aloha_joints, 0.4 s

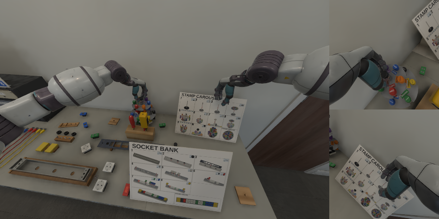R joints 142 67 -123 118 -111 55 -127, 687 -318 1088, -1 0 -100, 100 8 -1, 35, tips 21 30 153, 34 86 155, 9 86 155. L joints 94 47 -71 96 68 -61 19, 812 164 1014, -1 -1 -100, -87 50 1, 34, tips 22 -31 153, 33 -85 155, 9 -86 155. Torso joints 487. Base. Head 0 42. Camera 195 0 1458, 74 0 -67, 0 -100 0
[1.639, 0.815, -1.244, 1.673, 1.179, -1.068, 0.328, 0.29, 0.022, -0.031, 0.153, 0.033, -0.085, 0.155, 0.009, -0.086, 0.155, 2.475, 1.175, -2.148, 2.057, -1.940, 0.962, -2.211, 0.30, 0.021, 0.030, 0.153, 0.034, 0.086, 0.155, 0.009, 0.086, 0.155, 0.487, 0.000, 0.000, 0.000, 0.000, 0.734]

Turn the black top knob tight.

[1.643, 0.743, -1.265, 1.767, 0.774, -1.412, 1.138, 0.28, 0.022, -0.031, 0.153, 0.033, -0.085, 0.155, 0.009, -0.086, 0.155, 2.479, 1.176, -2.147, 2.057, -1.938, 0.964, -2.213, 0.30, 0.022, 0.030, 0.153, 0.034, 0.086, 0.155, 0.009, 0.086, 0.155, 0.486, 0.000, 0.000, 0.000, -0.001, 0.734]
